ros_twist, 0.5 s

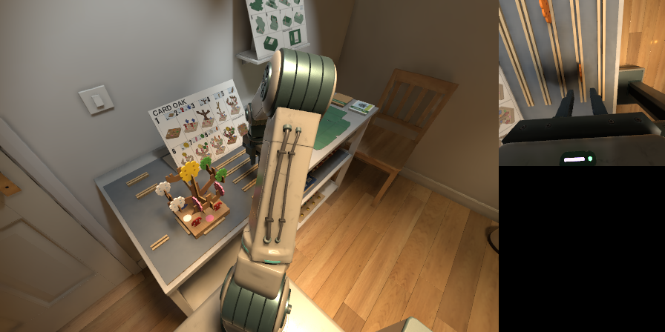R 390 -347 107, 0 0 -100, -100 -1 0, 30. Base. Camera -18 92 685, 51 -50 -70, -70 -72 0

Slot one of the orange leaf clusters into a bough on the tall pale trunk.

twist: {linear: {x: 0.001, y: -0.041, z: -0.113}, angular: {x: 0.01, y: 0.00, z: 0.00}}
gripper: {position: 0.030}
cmd_vel: {linear: {x: 0.000, y: 0.000}, angular: {z: 0.000}}
